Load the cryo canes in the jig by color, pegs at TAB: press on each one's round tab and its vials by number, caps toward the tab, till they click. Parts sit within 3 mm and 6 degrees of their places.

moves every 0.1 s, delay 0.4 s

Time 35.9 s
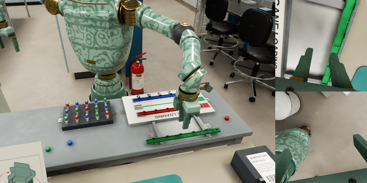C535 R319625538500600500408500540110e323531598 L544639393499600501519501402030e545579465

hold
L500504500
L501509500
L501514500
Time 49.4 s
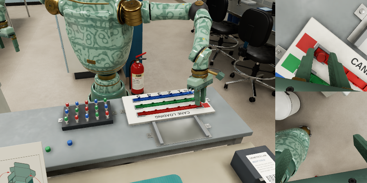C535 R319625538500600500408500540110e323531598 L570643434512598482420499440026e573566511

L500500500500500500474
hold
hold
hold
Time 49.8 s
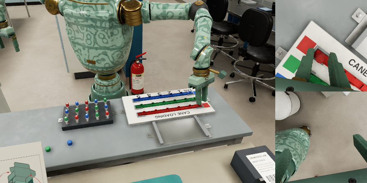C535 R319625538500600500408500540110e323531598 L570641433512598482420499440026e573566511

L500500500
L500504500
L500507500
L501509500500500499500
L501513499
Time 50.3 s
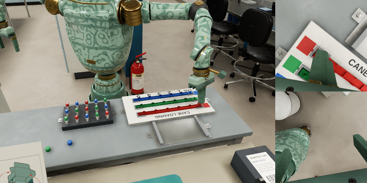C535 R319625538500600500408500540110e323531598 L570642433512598482420499440000e573566511

L501514499
L501514499
hold
hold
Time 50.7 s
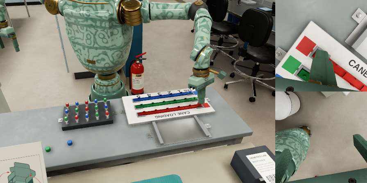C535 R319625538500600500408500540110e323531598 L570642433513597482420499440000e573566510

L501507500
L500500501501500501500
L500495501e501502504
L499492500
L495492499500501500500
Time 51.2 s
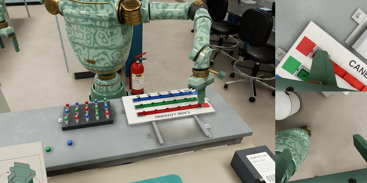C535 R319626538500600500408500540110e323531598 L570642433513597482420500440000e573566510

L489495496500502500536
L476498490500503500500
L463499485500504500500
L454500483500504500500
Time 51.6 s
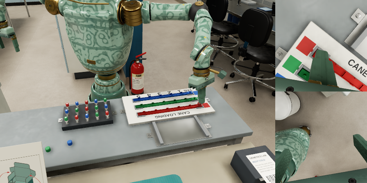C535 R319625538500600500408500540110e323531598 L570640433513598482420500440000e573566511

L450500481500505500500
L448501480500505500500
L448500480500505500500
L448500480499505500500
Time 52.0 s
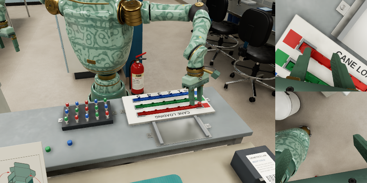C535 R319625538500600500408500540110e323531598 L558640428512598482417500444036e572568504

L448500481499504500500
L448500481500504500500
L448500480500505500500
L449500480500505500500e472508465
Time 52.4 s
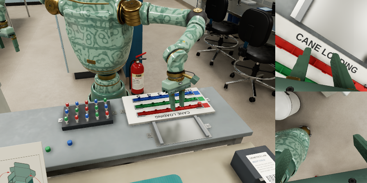C535 R319625538500600500408500540110e323531598 L536640420511598481413500450036e566573490

L449500480499505500500
L449499480499505500500
L448500481500505500500
L449500481500505500500
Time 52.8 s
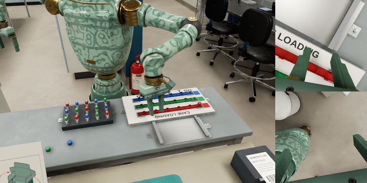C535 R319625538500600500408500540110e323531598 L514640412510598480410500456036e555578475

L449500481499505500500
L449500481499504500500
L448500480499504500500
L448501480499505500500
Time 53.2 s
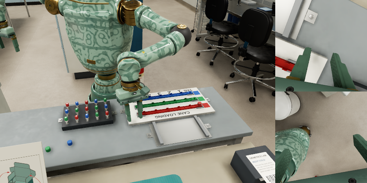C535 R319625538500600500408500540110e323531598 L492640404508598480407500463036e539581461

L449502481499505500500
L449502481499505501500
L449501480499505501500
L452501481499505500500
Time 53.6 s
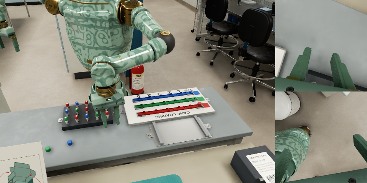C535 R319625538500600500408500540110e323531598 L470640396508597479405501469036e519583452

L458501484499505500500
L471501489499504500500
L485501494499503500500
L496500497
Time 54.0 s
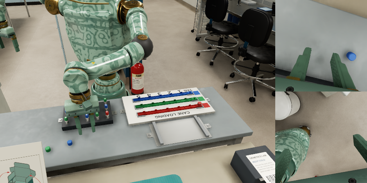C535 R319625538500600500408500540110e323531598 L449641388506598479403500476036e495584449

hold
hold
hold
L500505501
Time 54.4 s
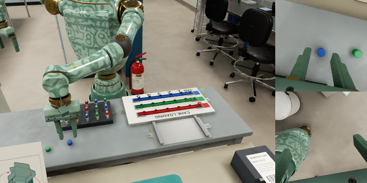C535 R319625538500600500408500540110e323531598 L438642384505597478402501481036e483584450

L500510501500500501500
L501515501
L501515501
L500512501
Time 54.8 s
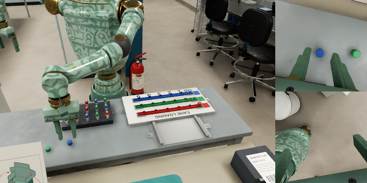C535 R319625538500600500408500540110e323531598 L438642384505597478402500481036e484584450

L500508501
hold
hold
L500499500500500500464
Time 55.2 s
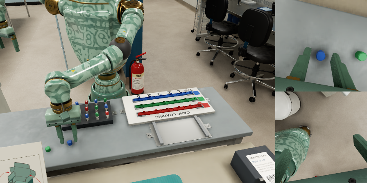C535 R319625538500600500408500540110e323531598 L438648384504597478402500481036e483587451

hold
hold
hold
L501498500
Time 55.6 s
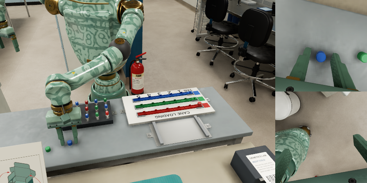C535 R319625538500600500408500540110e323531598 L438649384504597478402500481019e483588451

L501493500
L501486501e507491498
L505479504e516487496
L513475508
L524482514
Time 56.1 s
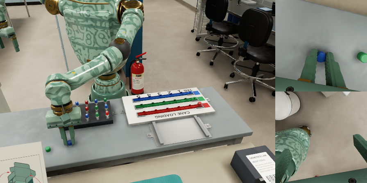C535 R319625538500600500408500540110e323531598 L438648384504597478402500481016e483587451

L535490521
L542497525
L545499527501501500500
L547501529
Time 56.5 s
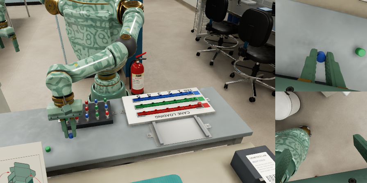C535 R319625538500600500408500540110e323531598 L443640387504597477402500481016e494583449

L546501529
L547500529
L547499528
L546500528501501500500
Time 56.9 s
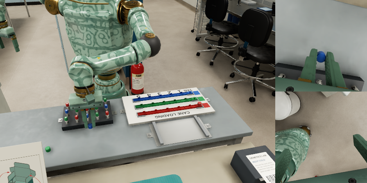C535 R319625538500600500408500540110e323531598 L461639398504597477402499482016e518583452

L546500528
L547500528
L547500528
L546500528
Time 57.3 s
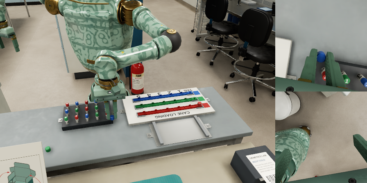C535 R319625538500600500408500540110e323531598 L480639409503597477402499482016e539581461

L546499528
L547499528501501500500
L547499528
L546500528
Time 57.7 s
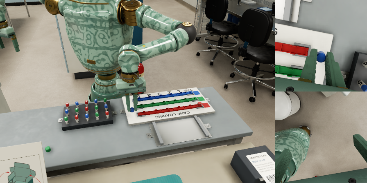C535 R319625538500600500408500540110e323531598 L500639421503597477401499483016e556578476

L546500527
L545500527500501500500e516486548
L545500528e513488550
L545501528e509489549
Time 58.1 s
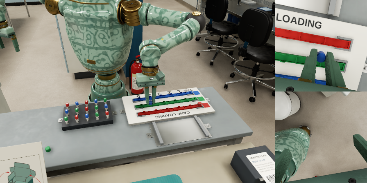C535 R319625538500600500408500540110e323531598 L519639432503597477401499484016e568571495

L546501528e505488547
L546502528e502490545
L545502528e499492540
L540502525500501499500e498495535
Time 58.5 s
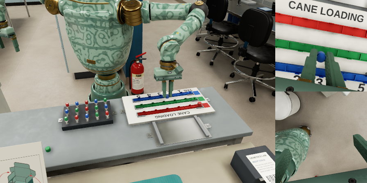C535 R319625538500600500408500540110e323531598 L538639444503597477401499485016e574565515

L534501520e497498528
L523501514
L513502508501500500500
L505502503
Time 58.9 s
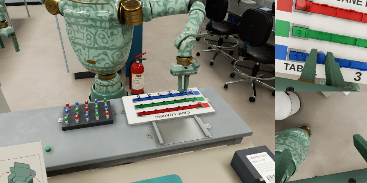C535 R319625538500600500408500540110e323531598 L557640455503597477401499485016e574561532

L501504501
L500504500
L500503500
hold
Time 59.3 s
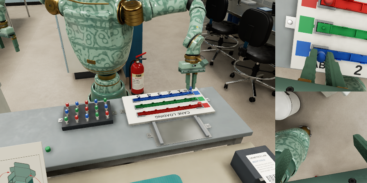C535 R319625538500600500408500540110e323531598 L563641458503597478401500486016e573561537

hold
hold
L500501499
L501502499
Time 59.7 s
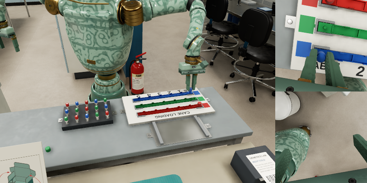C535 R319625538500600500408500540110e323531598 L563642459503597478401500486016e573562537

L501503500
L500503500
L500503500
L500503500
hold
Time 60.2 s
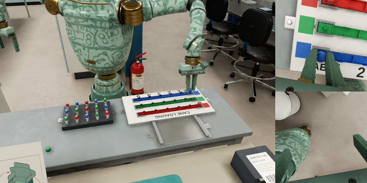C535 R319625538500600500408500540110e323531598 L564643458503597478401500486016e573562537

hold
L500500501
hold
hold
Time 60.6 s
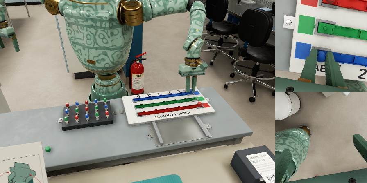C535 R319625538500600500408500540110e323531598 L564644458503597478401500486016e574562536

hold
L500500500500500500510
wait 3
L500497499
L500492497
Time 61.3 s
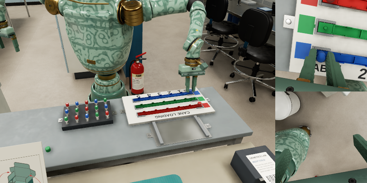C535 R319625538500600500408500540110e323531598 L564645458503597478401500486026e574562536

L501490496
L501494496
L500498498
hold
L500499500
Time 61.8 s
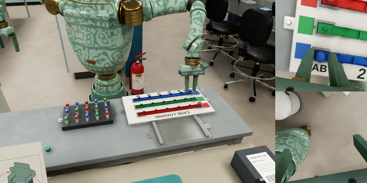C535 R319625538500600500408500540110e323531598 L564643457503597478401500486026e574561536

L500499500500500500474
hold
hold
hold
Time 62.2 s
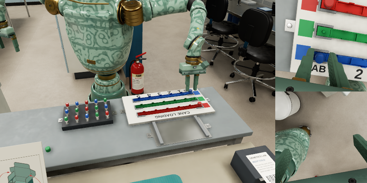C535 R319625538500600500408500540110e323531598 L564642457503597478401500486026e574561535

L500501500
L500504500
L500507500e501506500
L501509500
L501512500500500500500
